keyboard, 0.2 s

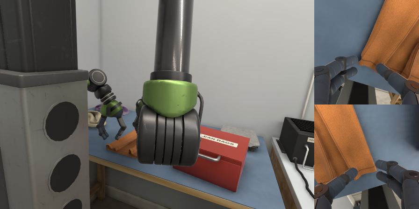R -27 319 694, 0 100 1, 78 1 -62, 32, tips 0 -25 146, 12 24 147, -12 24 147. L -167 339 735, -1 100 0, 99 1 -14, 31, tips 0 25 145, 12 -24 146, -12 -23 147. Base. Camera 397, 2 25 97, 100 -7 0

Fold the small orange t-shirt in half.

R> a3 f23 s6 x1 L> f14 s1
